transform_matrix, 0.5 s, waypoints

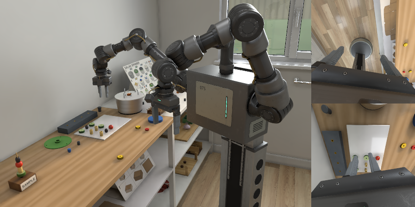R 300 -760 186, 0 0 -100, -67 75 0, 31. L 454 56 301, 0 0 -100, 0 -100 0, 110. Base. Camera 1049 809 743, -56 -76 -34, -80 60 -4
right matrix: -0.746 -0.666 -0.004 0.300 -0.666 0.746 0.001 -0.760 0.002 0.003 -1.000 0.186; gripper: 0.031
left matrix: 1.000 0.001 0.000 0.454 0.001 -1.000 0.001 0.056 0.000 -0.001 -1.000 0.301; gripper: 0.110
base: 0.000 0.000 0.000

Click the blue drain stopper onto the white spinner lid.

right matrix: -0.742 -0.670 -0.004 0.300 -0.670 0.742 0.000 -0.759 0.002 0.003 -1.000 0.186
left matrix: 1.000 0.001 0.000 0.454 0.001 -1.000 0.000 0.057 0.000 0.000 -1.000 0.301
base: -0.001 0.000 0.290
